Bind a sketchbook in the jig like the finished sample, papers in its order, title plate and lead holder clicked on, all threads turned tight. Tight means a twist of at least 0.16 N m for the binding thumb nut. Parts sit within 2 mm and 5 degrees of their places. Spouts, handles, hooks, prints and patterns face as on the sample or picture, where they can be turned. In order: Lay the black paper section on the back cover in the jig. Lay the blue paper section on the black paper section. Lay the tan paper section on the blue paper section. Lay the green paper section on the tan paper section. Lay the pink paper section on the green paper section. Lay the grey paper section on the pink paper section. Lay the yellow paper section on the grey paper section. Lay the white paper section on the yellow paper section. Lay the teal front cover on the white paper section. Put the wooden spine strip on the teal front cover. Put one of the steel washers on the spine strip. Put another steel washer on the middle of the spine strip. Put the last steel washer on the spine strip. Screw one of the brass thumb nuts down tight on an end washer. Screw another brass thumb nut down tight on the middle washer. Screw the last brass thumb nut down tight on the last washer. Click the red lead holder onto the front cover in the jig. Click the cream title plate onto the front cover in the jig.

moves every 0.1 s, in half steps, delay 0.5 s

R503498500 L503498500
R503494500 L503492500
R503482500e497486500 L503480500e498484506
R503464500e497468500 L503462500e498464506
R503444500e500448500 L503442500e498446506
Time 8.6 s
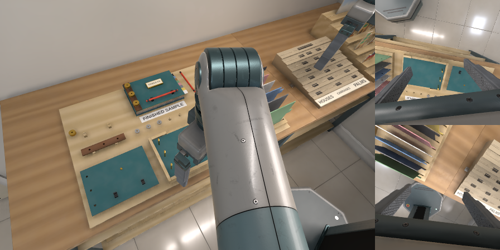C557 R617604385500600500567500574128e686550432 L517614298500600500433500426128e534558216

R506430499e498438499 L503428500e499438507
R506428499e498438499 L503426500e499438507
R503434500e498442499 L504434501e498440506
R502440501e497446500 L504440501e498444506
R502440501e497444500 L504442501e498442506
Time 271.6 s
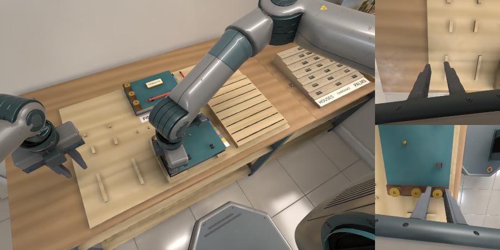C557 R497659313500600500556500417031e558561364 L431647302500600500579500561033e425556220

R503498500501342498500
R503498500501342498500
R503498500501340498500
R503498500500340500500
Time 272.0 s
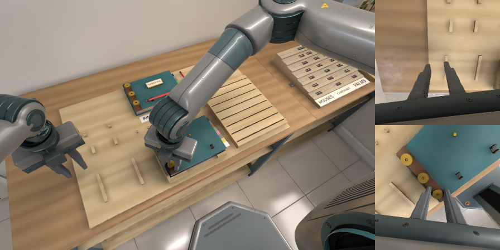C557 R497659313500600500599500486031e558560364 L431647302500600500579500561033e425556220

R504498498500340500500
R503498500500342500500
R503498500500342500500
R501498498500342500500
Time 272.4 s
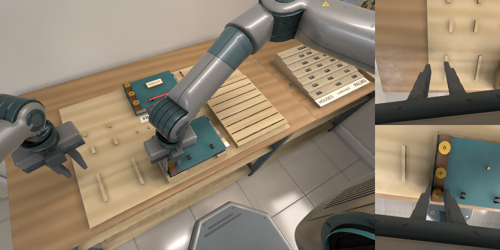C557 R497659313500600500577500564031e557559364 L431647302500600500579500561033e425556220

R501498498500348500500
R501498498500388500500
R503498500500440500483
R503498500500514500500
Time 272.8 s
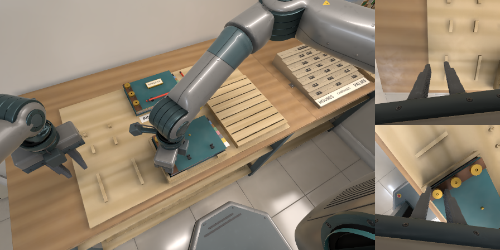C557 R497659313500600500504500600031e557558364 L431647302500600500579500561033e425556220

R503498500502576501500e498498499
R503498500502618501500
R503498500502640501500
R503498500500648500500
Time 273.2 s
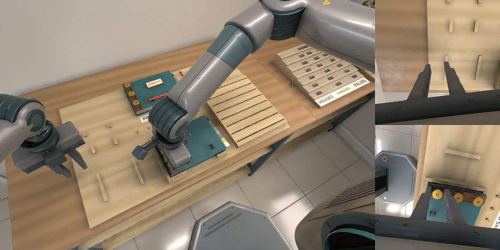C557 R497659313500600500442500582023e557558363 L431647302500600500579500561033e425556220

R504498498500650500500
R504498498499650502490
R504498498499650502500
R504498498499652502500
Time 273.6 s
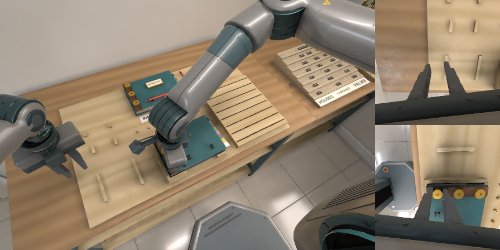C557 R497659313500600501485499599023e557558363 L431647302500600500579500561033e425557220

R504498498499652502500e502506501
R502498497499652502500
R502498497499652502500
R502498497499652502500
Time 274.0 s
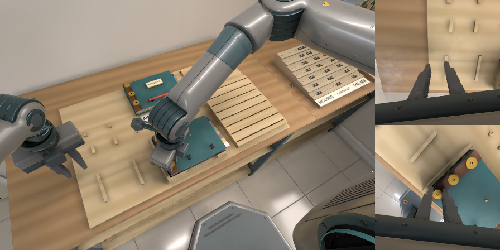C557 R497659313500600501559499581021e557559364 L431647302500600500579500561033e425557220

R502498497499652502500
R502498497499652502500
R501498498499652502500
R501498498499652502500
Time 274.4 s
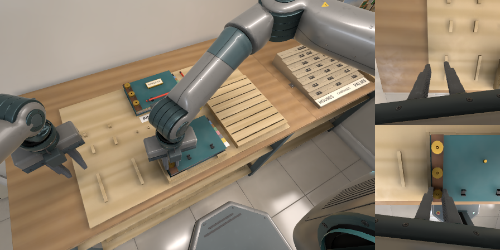C557 R497659313500600501599500515021e557559364 L431647302500600500579500561033e425557220

R501498498499652502500
R501498498499652502500e502510501
R501498498499644502500
R501498498500608500500
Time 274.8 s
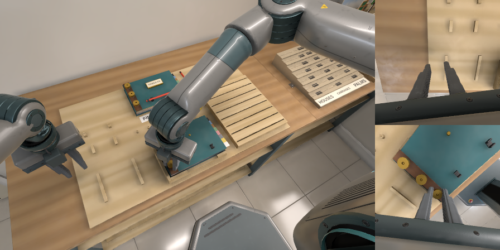C557 R497659313500600501580500440021e558561364 L431647302500600500579500561033e425557220

hold
R501498498500530500500
hold
hold
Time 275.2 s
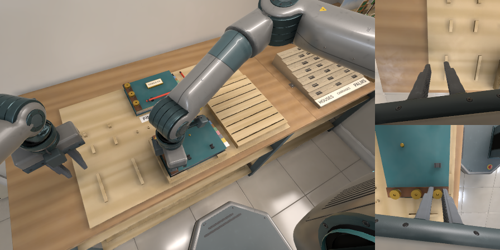C557 R497659313500600500515500401021e558563365 L431647302500600500579500561033e425557220

hold
R501498498502540501500
R501498498502572501500
R501498498502574501500
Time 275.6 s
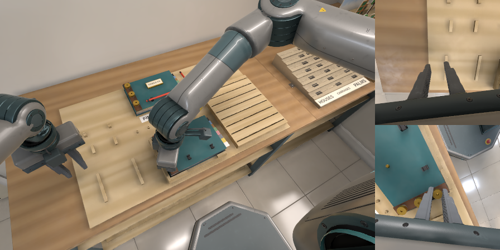C557 R497659313500600500487500401021e558563365 L431647302500600500579500561033e425557220

hold
hold
hold
hold
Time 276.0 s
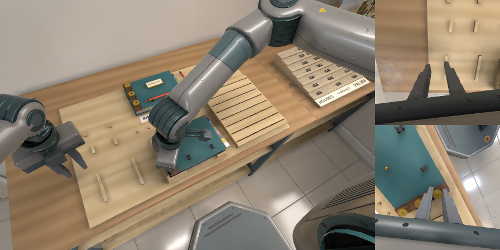C557 R497659313500600500473500404021e558563365 L431647302500600500579500561033e425557220

R501498498499504502500
hold
hold
R501498498499542502500
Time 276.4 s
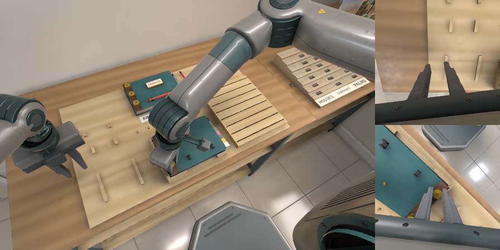C557 R497659313500600501455501411021e558564365 L431647302500600500579500561033e425557220

R501498498499574502500
R501498498500576500500
hold
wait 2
R502498497
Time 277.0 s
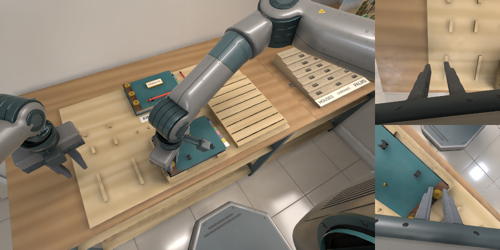C557 R497659313500600500448500415022e559564365 L431647302500600500579500561033e425557220

hold
R502498497499502502510
hold
hold
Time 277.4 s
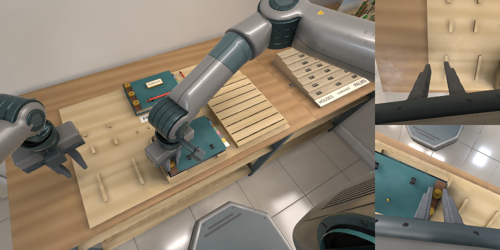C557 R497659313500600501427501432023e558565365 L431647302500600500579500561033e425557220

hold
R505478504
R505460509
R506452531500502500500
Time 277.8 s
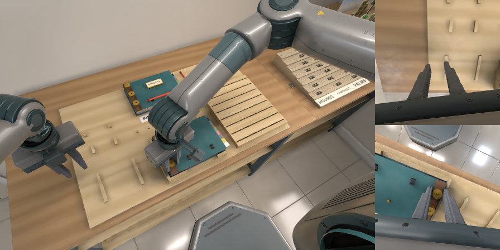C557 R497659312500600500426500433033e559565365 L431647302500600500579500561033e425557220

R509456556
R513470587500506500500
R517482613500506500500
R517492629500508500500
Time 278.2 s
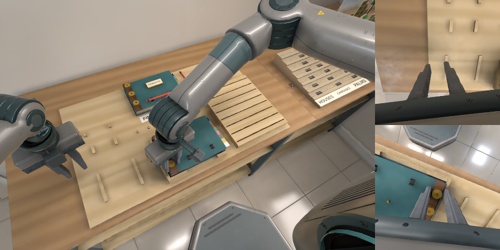C557 R497658313500600500426500433033e559564366 L431647302500600500579500561033e425557220

R520496636500508500500
R518498637500508500500
R519498640502508501489
R519498640502508501500e554496538
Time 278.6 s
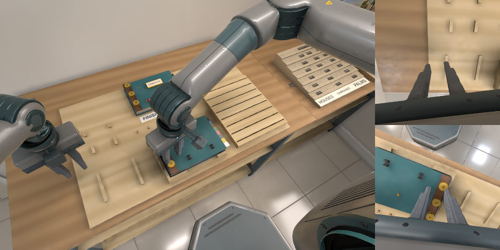C557 R498652321500600500425500434033e565560372 L431647302500600500579500561033e425557220

R519498640500508500500
R520498639500508500500
R520500639500508500500
R520500639502508501500
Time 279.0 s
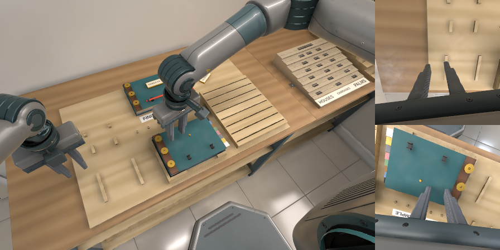C557 R501651342500600500422500438033e575560380 L431647302500600500579500561033e425557220

R519498640502508501500
R519498640502508501500
R519498640502508501500
R520506639501508498500
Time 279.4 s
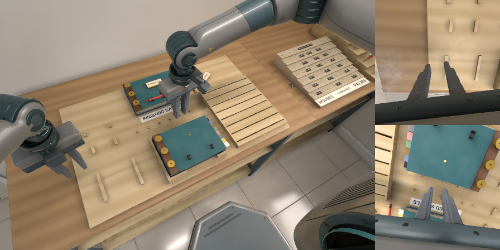C557 R503651363500600499419500441022e584559385 L431647302500600500579500561033e425557220

R520516639501508498500
R519532633500508500500
R517544626502508501500
R516544602
